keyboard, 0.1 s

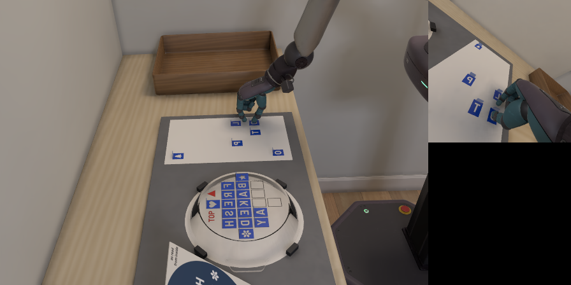R 71 720 987, -7 100 1, -99 -7 10, 4, tips 15 33 124, 16 61 125, 6 43 74, -10 40 66, -21 39 59. Base. Camera 750, -3 63 77, 100 4 0

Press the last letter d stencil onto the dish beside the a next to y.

> x4
